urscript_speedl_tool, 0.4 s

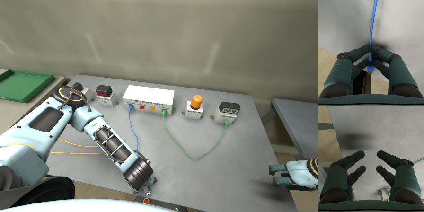R 428 496 73, 0 100 0, -98 0 20, 24, tips 19 -20 131, 19 20 131, -19 19 131, -19 -19 131. L -65 622 84, -2 100 3, 90 0 43, 0, tips 19 3 130, 19 -7 131, -19 -14 130, -19 12 129. Base. Head 12 50. Camera 637, 0 77 64, 100 0 0

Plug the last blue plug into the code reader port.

speedl(in_tool([0.000, 0.000, 0.000, 0.00, 0.00, 0.00]), a=5) # right
rq_move(200) # right
set_thumb([0.000, 0.000, 0.000]) # right
set_index([0.000, 0.000, 0.000]) # right
set_middle([0.000, 0.000, 0.000]) # right
set_ring([0.000, 0.000, 0.000]) # right
speedl(in_tool([0.000, 0.000, 0.000, 0.00, 0.00, 0.00]), a=5) # left
rq_move(255) # left
set_thumb([0.000, 0.001, 0.003]) # left
set_index([0.000, 0.000, 0.002]) # left
set_middle([0.000, 0.000, 0.000]) # left
set_ring([0.000, 0.000, 0.000]) # left
set_base([0.000, 0.000, 0.000])
set_head([0.00, 0.00])
